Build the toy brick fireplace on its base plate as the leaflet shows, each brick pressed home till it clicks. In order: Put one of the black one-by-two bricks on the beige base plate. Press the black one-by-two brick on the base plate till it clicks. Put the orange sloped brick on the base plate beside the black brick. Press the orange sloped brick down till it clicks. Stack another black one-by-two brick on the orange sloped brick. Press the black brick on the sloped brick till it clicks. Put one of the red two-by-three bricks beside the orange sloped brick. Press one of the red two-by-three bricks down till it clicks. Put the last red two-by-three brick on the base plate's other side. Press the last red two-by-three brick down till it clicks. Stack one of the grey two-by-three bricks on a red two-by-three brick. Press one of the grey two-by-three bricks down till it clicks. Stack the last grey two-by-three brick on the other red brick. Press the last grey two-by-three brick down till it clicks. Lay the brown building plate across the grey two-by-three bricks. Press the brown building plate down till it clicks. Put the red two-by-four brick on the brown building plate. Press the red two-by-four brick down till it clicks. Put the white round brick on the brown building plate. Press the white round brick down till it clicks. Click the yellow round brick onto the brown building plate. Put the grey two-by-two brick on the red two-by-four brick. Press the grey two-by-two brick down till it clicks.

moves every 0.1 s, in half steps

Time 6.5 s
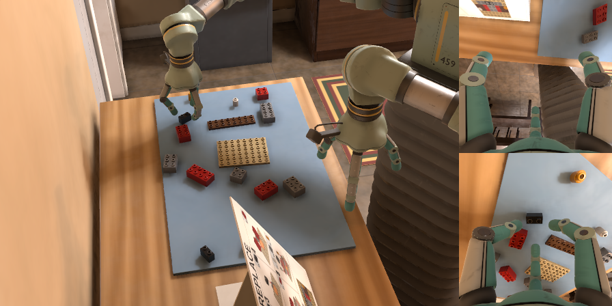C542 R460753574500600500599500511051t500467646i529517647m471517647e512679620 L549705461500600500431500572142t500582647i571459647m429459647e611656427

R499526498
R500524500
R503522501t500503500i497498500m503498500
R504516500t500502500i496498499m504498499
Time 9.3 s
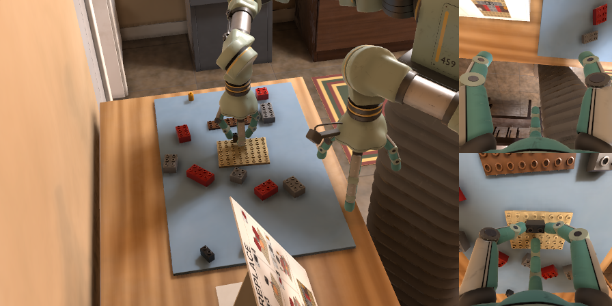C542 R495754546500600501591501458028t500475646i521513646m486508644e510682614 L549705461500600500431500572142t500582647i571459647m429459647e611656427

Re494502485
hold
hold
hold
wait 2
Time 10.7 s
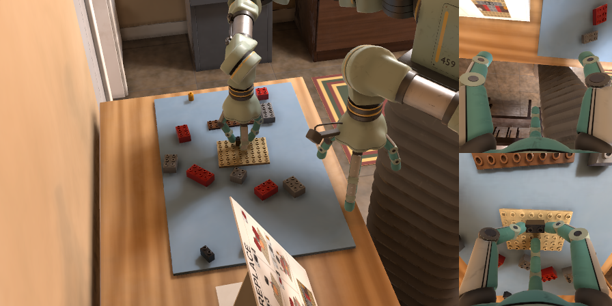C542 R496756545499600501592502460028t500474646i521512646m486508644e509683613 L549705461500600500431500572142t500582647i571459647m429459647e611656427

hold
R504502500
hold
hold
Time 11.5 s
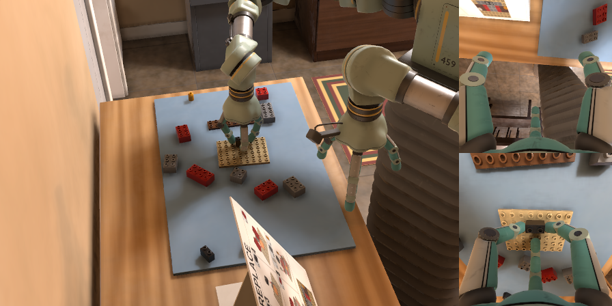C542 R496757545499600501592502460030t500473646i522513646m485508644e509683612 L549705461500600500431500572142t500582647i571459647m429459647e611656427

R503498501t500497500i503501500m496502500
R503492501t500496500i504502500m496503500
R503480501t500496500i504502500m491505502
R504468500t500498500m492505502
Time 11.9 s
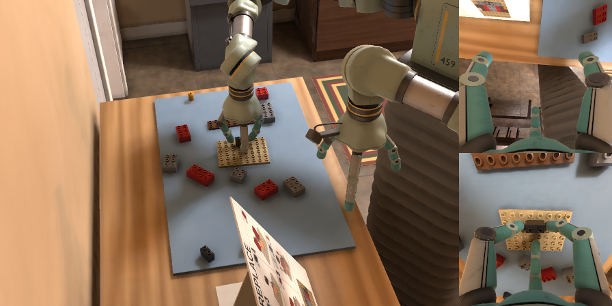C542 R496756545499600501592502460041t500469646i526515646m479512645e509683613 L549705461500600500431500572142t500582647i571459647m429459647e611656427

R504462500m493504502
R503462501t500504500i497498500m501499501
R500472504t500511500i490495500m508495501
R502486511499500498500t500511500i490495500
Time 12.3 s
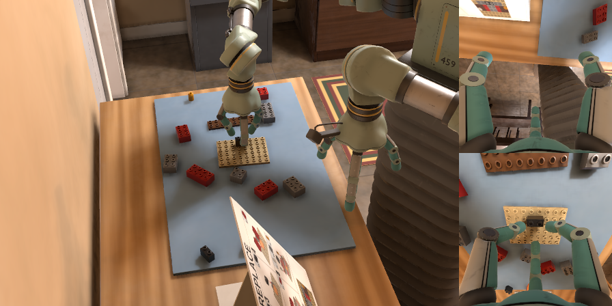C542 R496751546499600501592502460033t500475646i522512647m479512647e509681614 L549705461500600500431500572142t500582647i571459647m429459647e611656427

R502496515t500512500i490494500m510494500
R500498516t500511500i490494500m509495500
R502500511t500506497i491495496m509495496
R503500505t500502500i498499500m502499500
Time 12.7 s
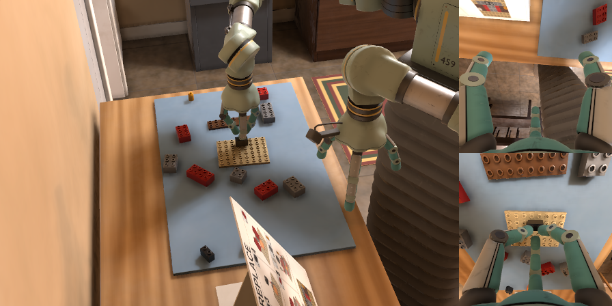C542 R495751548499600500592501460008t500487645i510506645m490506645e510681616 L549705461500600500431500572142t500582647i571459647m429459647e611656427

Rt500504498i494497497m506497497
Rt500514494i484491490m516491490
Rt500501501i500500501m499500501
Rt500506497i492495495m509495495
Rt500497502i504502503m496503503
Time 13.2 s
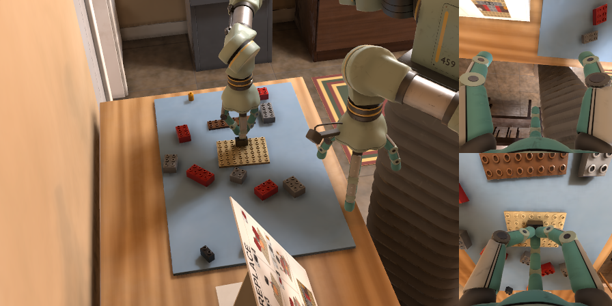C542 R496751548500600501592501460000t500492644i507503643m494503644e510681616 L549705461500600500431500572142t500582647i571459647m429459647e611656427

R503498501t500501500i498499500m502499500
R503500501t500500502i500501503m500500503
R503504501t500502502i499500502
R503508501t500503501i498499501m502499501
R503514501t500505500i496498500m504498500
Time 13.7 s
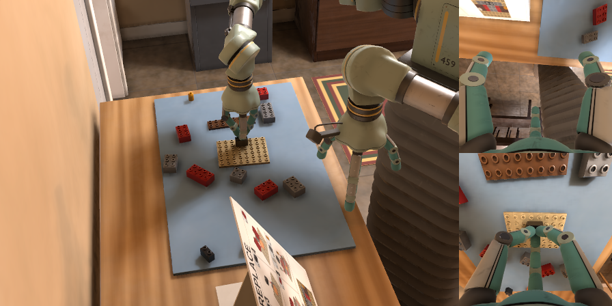C542 R496752548500600501592501460001t500491647i508504647m493504647e510681616 L549705461500600500431500572142t500582647i571459647m429459647e611656427

R502516499t500506497i493496496m508496496
R502520499t500516490i480489486m521488485
R502526499t500525483i470482474m532482472
R503530501499500498500t500527480i467481469m534480467
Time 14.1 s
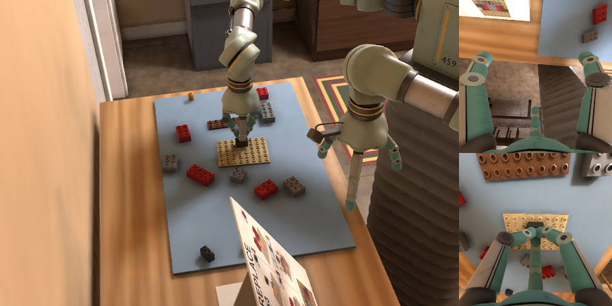C542 R495753548499600500591501460000t500494645i505504645m495503647e510682616 L550705461500600500431500572142t500582647i571459647m429459647e611656427

R504530500t500526481i468481470
R504530500t500526482m533480468
Ri469481471
hold
hold
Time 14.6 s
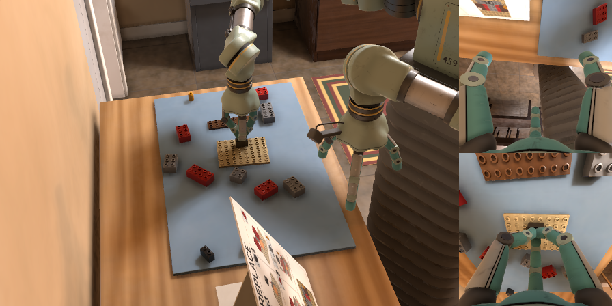C542 R495754548499600499591501459000t500495645i504504645m495504647e510682616 L550705461500600500431500572142t500582647i571459647m429459647e610656428

R506514499
R506502499t500525483i469481472m533480469
R506498499t500517489i477486482m525485479
R506494499t500502497i494496495m507496493
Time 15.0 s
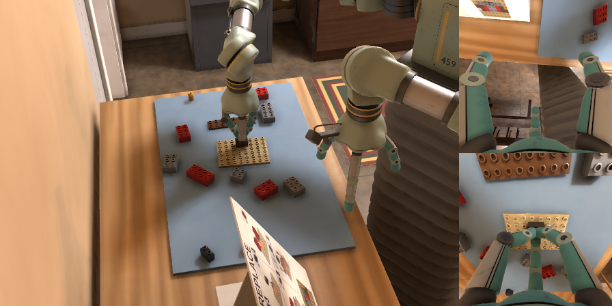C542 R495753548500600500591500460000t500495645i505504645m495503647e510682616 L549705461500600500431500572142t500582647i571459647m429459647e610656428

R506484494500494500500t500491501i507503501m493504499
R506472487500484500500t500490501i509504501m492505500
R507468464500464500500m493504501
R507476445500442500500t500495501i505503501m495503501
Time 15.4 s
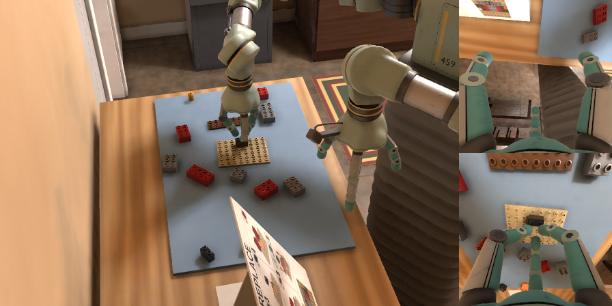C542 R496750545500600500596500471014t500485646i513507646m487507646e509681614 L549705461500600500431500572142t500582647i571459647m429459647e611656427

R507488429500428500500t500490501i510506501m490505501e471496429
R506494423500422500500t500482500i516510500m484509500
R505494421500420500500
R506496423501420502500
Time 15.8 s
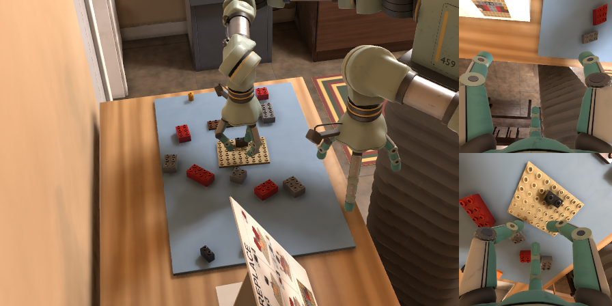C542 R496749532500600500599500517047t500468647i527516646m473515646e505680603 L549705461500600500431500572142t500582647i571459647m429459647e611656427

R508496422498418501500t500497500i504502500
R508496422498418501500
R507496420498418501500
R507496420500418500500
